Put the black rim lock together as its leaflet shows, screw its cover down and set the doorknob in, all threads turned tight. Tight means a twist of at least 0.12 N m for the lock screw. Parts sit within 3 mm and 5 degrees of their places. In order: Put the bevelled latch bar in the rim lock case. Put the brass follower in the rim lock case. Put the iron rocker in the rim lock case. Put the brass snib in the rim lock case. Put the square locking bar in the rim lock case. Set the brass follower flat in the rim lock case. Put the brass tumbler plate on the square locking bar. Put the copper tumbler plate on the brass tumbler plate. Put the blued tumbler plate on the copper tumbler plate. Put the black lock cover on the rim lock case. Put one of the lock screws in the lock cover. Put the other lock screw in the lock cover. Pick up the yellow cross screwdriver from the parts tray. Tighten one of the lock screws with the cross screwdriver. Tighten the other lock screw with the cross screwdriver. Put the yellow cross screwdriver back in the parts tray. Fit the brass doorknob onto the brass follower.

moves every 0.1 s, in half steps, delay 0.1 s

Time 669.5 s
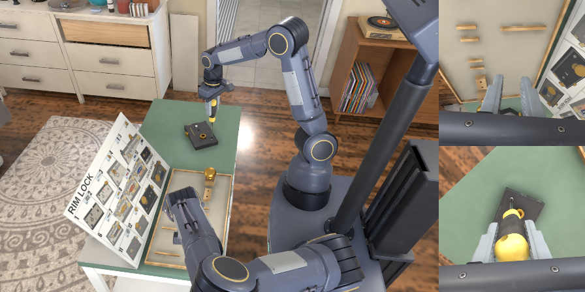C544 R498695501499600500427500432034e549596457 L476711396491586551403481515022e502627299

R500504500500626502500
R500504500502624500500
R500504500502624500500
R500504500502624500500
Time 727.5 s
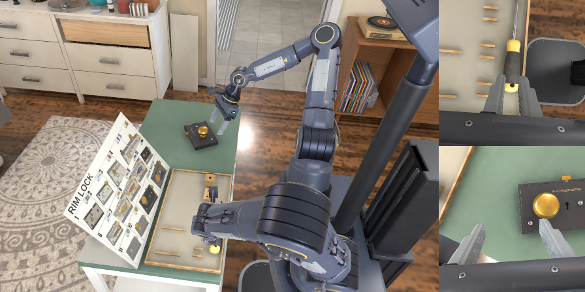C544 R501709493462591485463500593071e591616495 L501712377506591542599499487017e528598314

hold
hold
hold
hold
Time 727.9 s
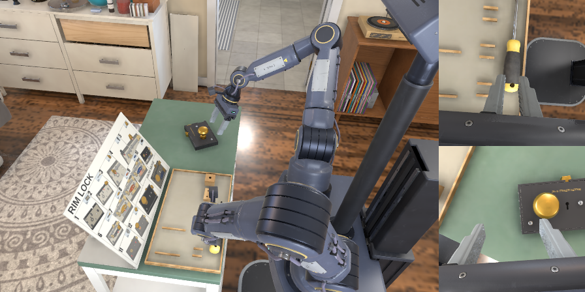C544 R501709493462591485463500593071e591616495 L501712377506591542599499487017e528598314

done
